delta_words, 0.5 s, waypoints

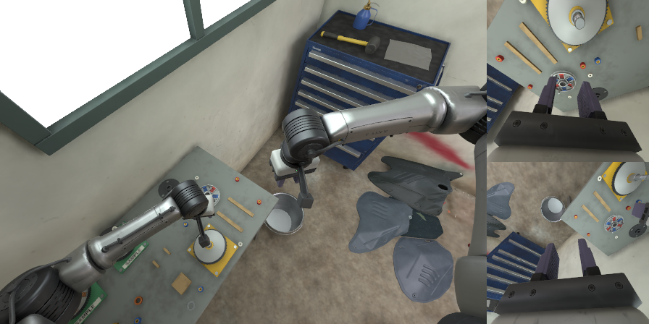R 113 477 245, -1 100 0, -97 0 -25, 35. L -135 666 211, 0 99 11, -99 2 -13, 38. Base. Head -24 59. Camera 824, 0 85 52, 100 0 0

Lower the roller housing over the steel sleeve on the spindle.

R right 0 L left 13 down 94 away 116 tipnear 7 ccw 16 tipright 1 B500500500
